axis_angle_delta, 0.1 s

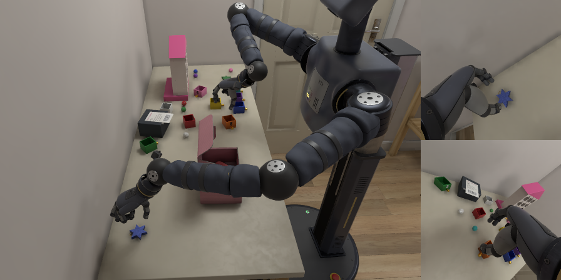R 404 -216 183, 13 -11 -99, 74 -65 17, 55, tips 15 12 124, 24 81 125, 6 82 125, -10 40 66, -21 39 60. L 739 257 84, 0 0 -100, -100 0 0, 54, tips 15 -13 124, 24 -81 125, 6 -82 125, -10 -40 66, -22 -39 60. Base. Camera 541 875 849, -6 -79 -62, -100 9 -2

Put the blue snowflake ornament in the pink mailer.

right position: 0.0 0.0 0.0; rotation: -0.50 -0.85 0.16 0.1; gripper: 5.5; thumb: 0.0 0.0 0.0; index: 0.0 0.0 0.0; middle: 0.0 0.0 0.0; ring: 0.0 0.0 0.0; little: 0.0 0.0 0.0
left position: 0.0 -0.2 -2.5; rotation: -0.02 0.04 1.00 2.1; gripper: 5.5; thumb: 0.0 0.1 0.0; index: 0.0 0.0 0.0; middle: 0.0 0.0 0.0; ring: 0.0 0.0 -0.1; little: 0.0 0.0 0.0
base: 0.0 0.0 0.0
